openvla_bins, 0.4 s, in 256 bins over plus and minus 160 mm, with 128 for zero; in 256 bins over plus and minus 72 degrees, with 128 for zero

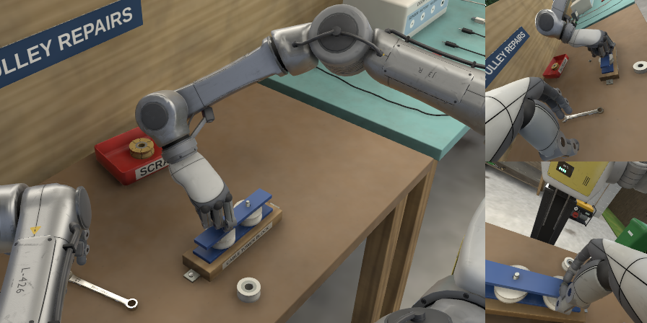R -43 115 1129, 13 76 64, 55 48 -68, 0, tips 18 40 122, 19 63 123, 7 49 68, -11 46 60. L -256 162 898, -1 79 61, -8 61 -79, 43, tips 14 -21 134, 26 -80 135, 7 -81 135, -11 -43 71. Base. Camera 861, 1 -79 -61

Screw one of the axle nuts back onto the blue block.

129 127 128 127 193 178 0 128 128 128 128 128 128 128 128 128 128 128 128 128 128 128 128 128 128 106 128 128 128 128 128 128 128 128 128 128 128 128 128 128 128
